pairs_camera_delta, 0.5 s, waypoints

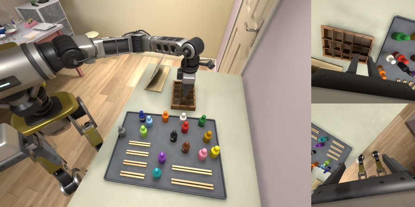R -257 147 274, 4 66 75, -79 49 -38, 110. L 137 -56 651, 4 65 76, -14 75 -64, 26. Base. Camera 560, -4 -66 -75

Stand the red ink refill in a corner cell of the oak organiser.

R: position x=+0 y=+0 z=+0 | L: position x=-12 y=+112 z=-101 rotation rx=+0.3 ry=+4.1 rz=+4.7 | base forward=+0 left=+0 turn_left=+0.0
